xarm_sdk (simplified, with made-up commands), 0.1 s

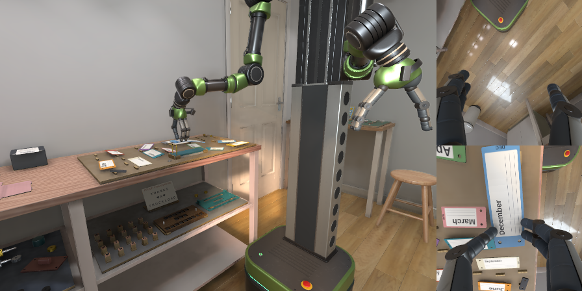R 466 -373 106, -1 -1 -100, -1 100 -1, 39, tips 0 -29 146, 12 27 147, -12 27 147. L 322 391 214, 0 0 -100, -58 82 0, 126, tips 0 75 145, 12 -74 147, -12 -74 147. Base. Camera 988 534 295, -62 -75 -22, -77 64 -3
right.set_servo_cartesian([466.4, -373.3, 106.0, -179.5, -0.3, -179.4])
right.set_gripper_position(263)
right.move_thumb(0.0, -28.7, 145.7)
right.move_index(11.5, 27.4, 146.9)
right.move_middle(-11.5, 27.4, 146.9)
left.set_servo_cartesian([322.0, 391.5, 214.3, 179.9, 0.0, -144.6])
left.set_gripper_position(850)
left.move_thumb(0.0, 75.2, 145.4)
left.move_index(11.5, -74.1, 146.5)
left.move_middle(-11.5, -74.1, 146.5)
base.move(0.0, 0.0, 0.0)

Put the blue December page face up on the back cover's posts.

right.set_servo_cartesian([468.1, -371.3, 93.3, -179.8, 0.0, -179.4])
right.set_gripper_position(163)
right.move_thumb(0.0, -16.5, 142.8)
right.move_index(11.5, 17.9, 144.8)
right.move_middle(-11.5, 18.5, 144.8)
left.set_servo_cartesian([321.7, 391.2, 214.5, 179.9, 0.0, -144.6])
